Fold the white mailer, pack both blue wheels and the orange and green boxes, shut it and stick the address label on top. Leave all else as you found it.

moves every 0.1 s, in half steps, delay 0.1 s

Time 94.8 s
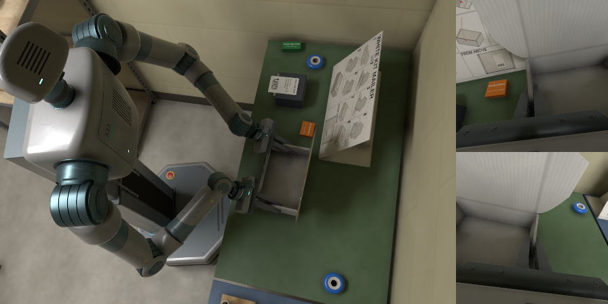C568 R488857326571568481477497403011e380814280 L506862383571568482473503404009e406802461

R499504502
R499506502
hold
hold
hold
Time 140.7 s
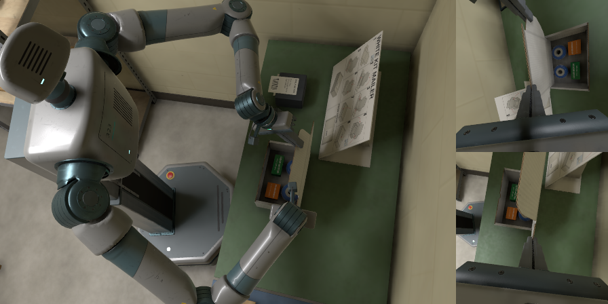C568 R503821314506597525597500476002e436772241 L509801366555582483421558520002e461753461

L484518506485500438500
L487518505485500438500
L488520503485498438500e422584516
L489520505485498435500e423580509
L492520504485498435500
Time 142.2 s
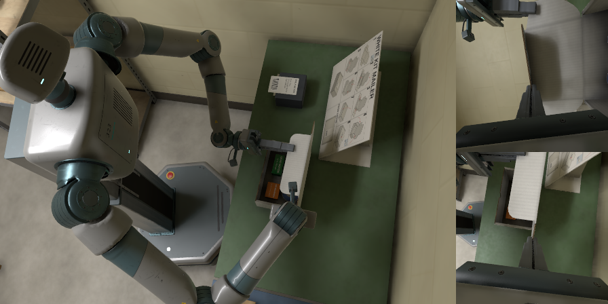C568 R503821314506597525597500476002e437772241 L505812367595485472515599496002e428789463

L499496502500498497540
hold
hold
hold
L496500502500500503500
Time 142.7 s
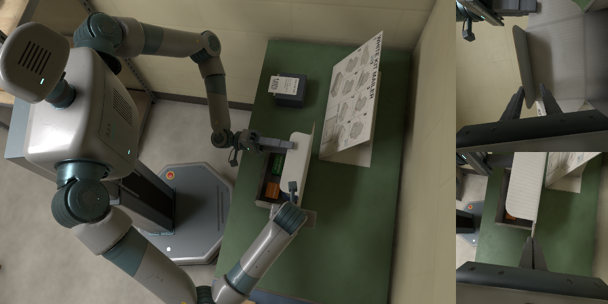C568 R502821314506597524597500476002e437772241 L505811367595483473516599496042e428790462

L487492505505500521500
L474480509509500543500
L461462509513500558500e517458552
L454452509514500566500e536446543
L456444513516502568500e554434531
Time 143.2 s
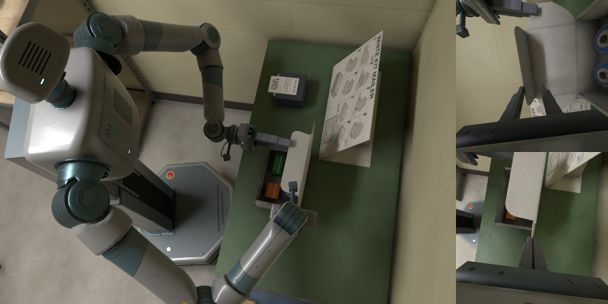C568 R503821314506597525597500476002e437772241 L501808368596508473492600502042e429786468

L463444520516502568500e567424523
L488448538517502566500
L511454557515502565500
L531458574516500563500
L541460581515500562500
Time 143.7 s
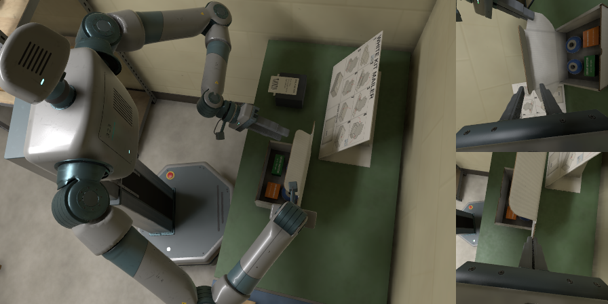C568 R503821314506597525597500476002e437772241 L498798375580555476446583514042e442770475

L546464580512500563500e538394537
L550476570508502565500e529414525
L553492557503504568500
L557508543499506570500
L558516532493506571500
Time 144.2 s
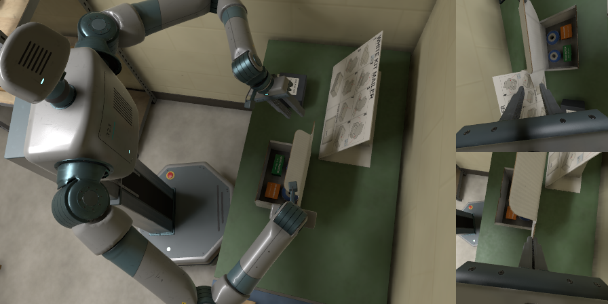C568 R502821314506597525597500476002e437772241 L511794391540590481413544521042e452745482

L557522526490506569500
L550530519489506563500
L540554506492506553500
L525576496495504538500
L509590487498502520500
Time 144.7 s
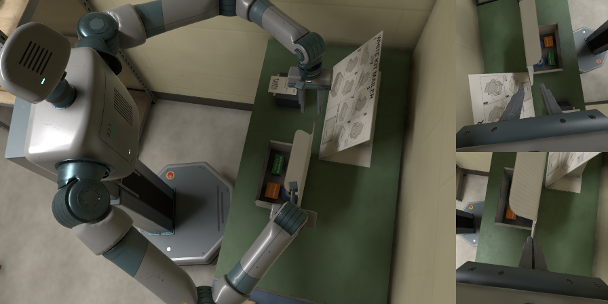C568 R503821314506597525597501476002e437772241 L522803394497597475403503524042e461742469

L497590483
L492588480
L491576481
L494550488
L496522495500500500500
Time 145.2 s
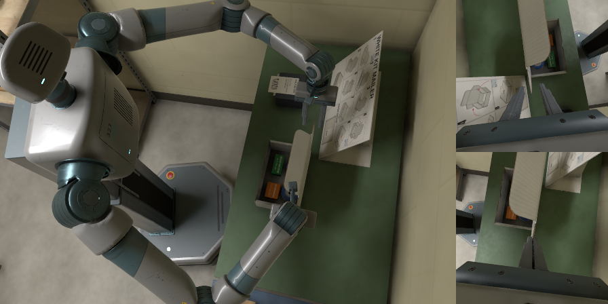C568 R502821314506597525597500476002e437772241 L521820390493596475403499524042e461751463

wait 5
L498498499
hold
hold
hold
L497498500500500500460
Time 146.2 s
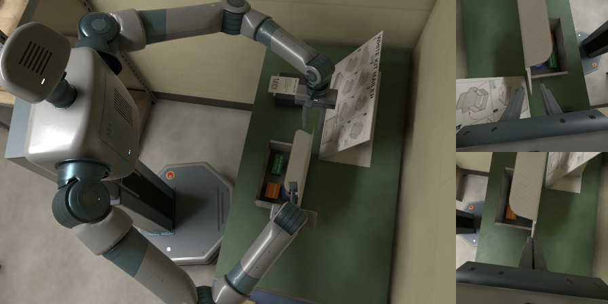C568 R503821314506597525597501476002e437772241 L521821390493596475403499524042e461751462

L497498500500500500460
L497498500500500500473
hold
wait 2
L496496499500498500500
R490498503500516500500 L490496500500484500500
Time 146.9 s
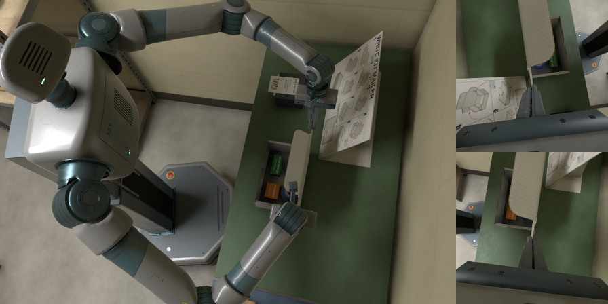C568 R503821314506597525597501476002e437772241 L521821390493596475403499524002e461751462

R484498506500536500500 L482498502500464500500
R479498509500552500500 L476498500500448500500
R476498513500558500500 L473498500500440500500
R477498515501560498500 L472496497500440500500e479512526
R476498517501560498500 L472498497500440500500
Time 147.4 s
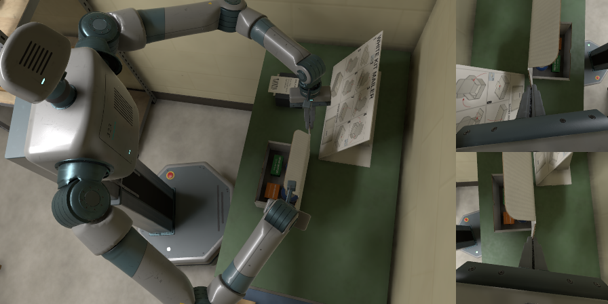C568 R500821315512597522588500452002e433775241 L518821390500596474400500499002e457754468

R476498520501560496500 L472498495500440497500
R475500521502560494500 L470500493498438496500
R475500524501560491500 L469500492496440492500
R474502526501560488500 L467502491496440492500
R476504527502560487500 L465502490493442490500
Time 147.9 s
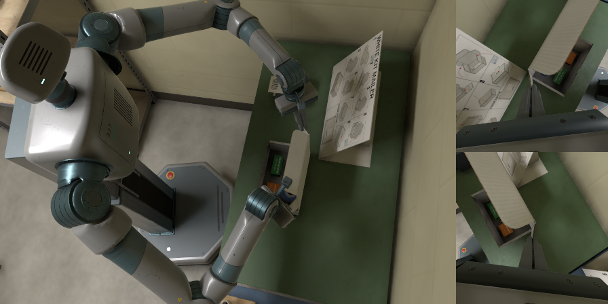C568 R495821318524596514559497419002e428783245 L513821389515596476410503456002e451758474

R476506527503558485500 L467504488493442490500
R476506527504556483500 L468506487489442487500
R476508527504556481500 L469508485488442486500
R477510528505556479500 L469508485486444485500
R477512528506556477500 L469510485486444485500
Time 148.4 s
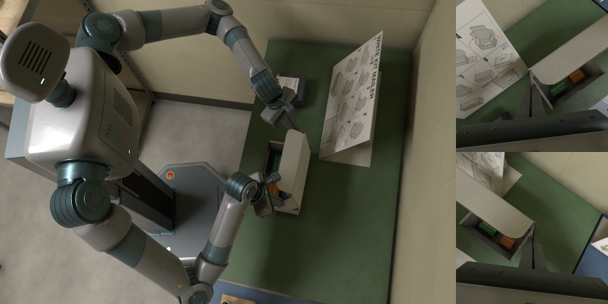C568 R490823324540592500514494401002e421796259 L505823387536591481442506419002e441770475

R477514528507554476500 L467512484483448483500
R476518527508550471500 L467516484481450479500
R473524525508544464500 L465522487478456472500
R469530522505536459500 L464528492477462467500e413570494
R466538517500524451500 L462534498479476458500e395564509
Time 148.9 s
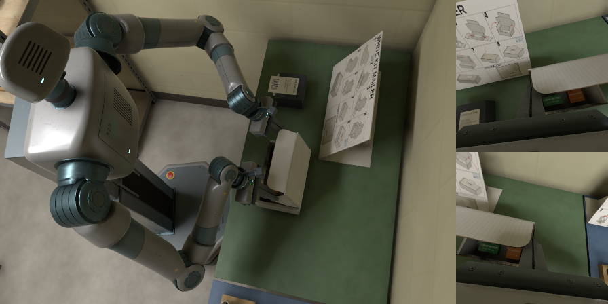C568 R486826329554583487478499402002e412804270 L500826384555583486474501404002e431782471

R463544513494512447500 L463540503482488450500e382556521
R464550509488502445500 L464546509488498445500e373548527
R465552504484496447500 L466548510494504444500e376540522
R474540501486494458500 L475536507497506456500
R483524500 L483522503
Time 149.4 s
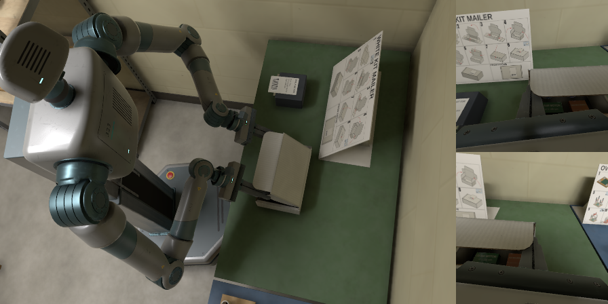C568 R480834332580556478470505405002e394809269 L493835385581555482482495402002e406794475

hold
hold
R498502499
hold
R497500500500500500516
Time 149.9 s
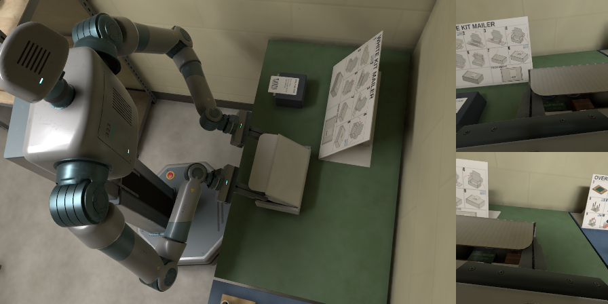C568 R478837332585547477472504404002e391809268 L491838385586547480480496402002e400796476

hold
hold
hold
R486490500500498500500
R450470501498496503500e484500488
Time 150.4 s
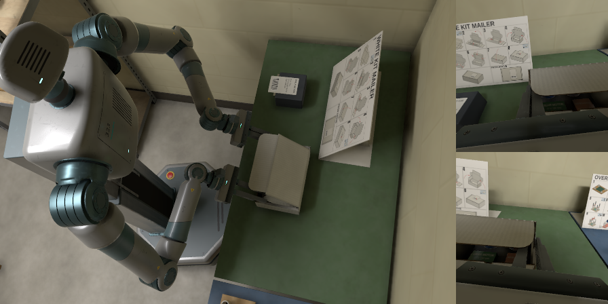C568 R478838332585547477472504404018e391809268 L491838385586547480480496402002e400796476

R426456494496488512500e480494469
R432454471492476529500e499476433
R460462449489464543500e528454402
R494464439486456551500e565438392 L498498499
R517462446483454552500e594428403
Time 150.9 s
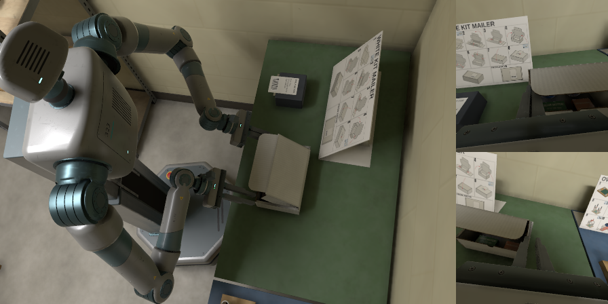C568 R467829326576564489491494401018e392803254 L491838385586547481480496402002e400796476

R537454458483452552500e618424424
R547448469481452550500e631420444
R553444477481450550500
R560450489482450549500
R572466512486454544500
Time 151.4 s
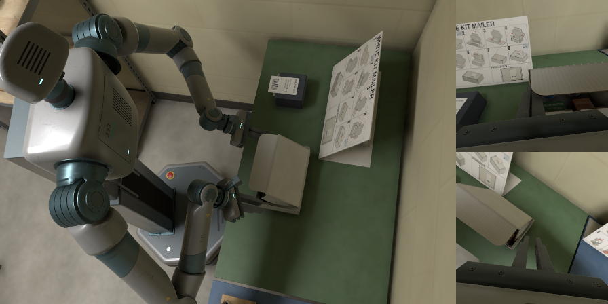C568 R476821320553585501526485405018e412791243 L491838385586547481480496402002e400796476

R584488540489458536500
R591510565492464529500
R593522579494470523500
R593528586495472521500
R592530585494472518500
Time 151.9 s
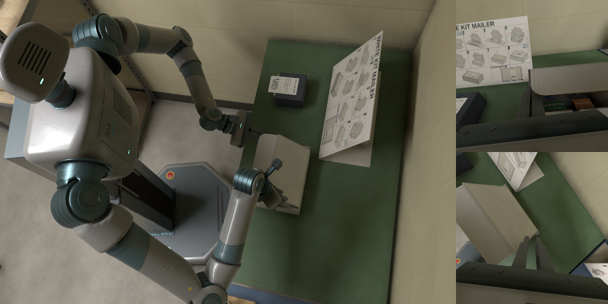C568 R496822332527596506557489418018e440780255 L491838385586547481480497402002e400796476

R592532585496472517500
R575540581497474515500
R536558570496480512500
R500566552497486508500
R481554530
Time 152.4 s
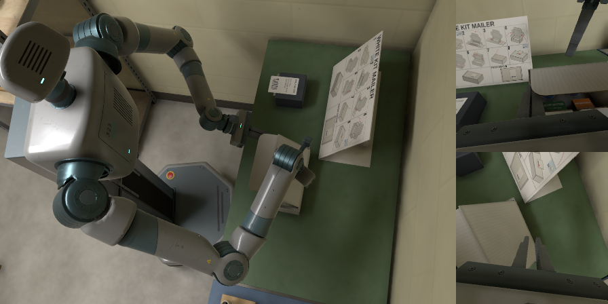C568 R510831347515599507570494429018e452777271 L491838385586547480480497402002e400796476

R481532513
R484516506501500498500
R489510502
R493506500
hold
